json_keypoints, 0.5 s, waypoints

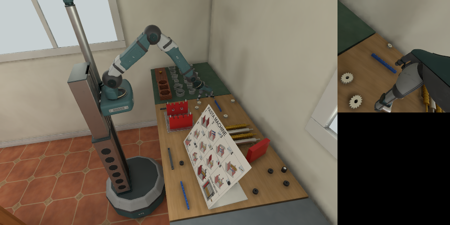R 659 -13 105, 1 7 -100, 99 -14 0, 72, tips 15 -12 123, 16 106 124, 6 44 74. Base. Camera 176 -1021 865, 15 77 -62, 97 -25 -8
{"arm": {"points": [657.5, -21.0, 224.9, 613.6, -6.6, 105.1, 704.5, -19.5, 105.4], "thumb": [15.2, -12.3, 123.0], "index": [15.7, 105.6, 123.8], "middle": [6.1, 43.5, 74.2]}, "base": [0.0, 0.0, 0.000]}

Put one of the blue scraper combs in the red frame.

{"arm": {"points": [657.8, -21.7, 198.5, 613.9, -7.2, 78.7, 704.8, -20.1, 79.0], "thumb": [15.0, -12.0, 123.1], "index": [15.8, 105.7, 124.2], "middle": [6.1, 43.5, 74.1]}, "base": [0.1, 0.0, 0.000]}
